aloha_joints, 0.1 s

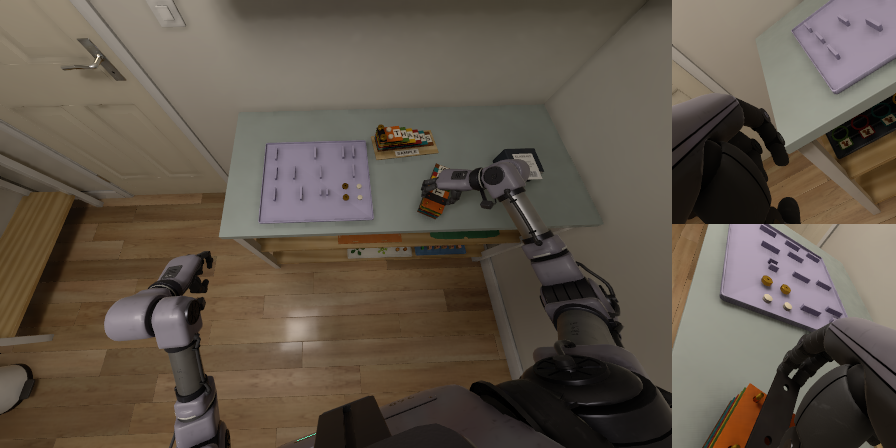R joints 3 50 95 77 -69 -47, 461 -457 93, 1 1 -100, 68 73 1, 70, tips 15 4 124, 24 89 125, 5 90 125, -12 43 55, -28 40 51. L joints -7 17 133 17 -87 4, 410 299 147, 0 0 -100, -99 15 0, 15, tips 15 -25 109, 23 -67 109, 5 -43 74, -11 -40 66, -27 -38 59. Torso joints 557. Base. Head -17 69. Camera 213 -16 784, 35 -11 -93, -29 -96 0
[-0.123, 0.297, 2.325, 0.303, -1.524, 0.076, 0.16, 0.015, -0.025, 0.109, 0.023, -0.067, 0.109, 0.005, -0.043, 0.074, -0.011, -0.040, 0.066, -0.027, -0.038, 0.059, 0.056, 0.872, 1.654, 1.345, -1.208, -0.823, 0.73, 0.015, 0.004, 0.124, 0.024, 0.089, 0.125, 0.005, 0.090, 0.125, -0.012, 0.043, 0.055, -0.028, 0.040, 0.051, 0.557, 0.000, 0.000, 0.000, -0.299, 1.201]

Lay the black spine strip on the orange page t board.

[-0.125, 0.297, 2.326, 0.303, -1.524, 0.077, 0.16, 0.015, -0.025, 0.109, 0.023, -0.067, 0.109, 0.005, -0.043, 0.074, -0.011, -0.040, 0.066, -0.027, -0.037, 0.059, 0.016, 0.889, 1.675, 1.358, -1.176, -0.819, 0.57, 0.016, 0.020, 0.124, 0.023, 0.081, 0.125, 0.005, 0.082, 0.125, -0.012, 0.042, 0.056, -0.027, 0.040, 0.051, 0.557, 0.000, 0.000, 0.000, -0.296, 1.201]
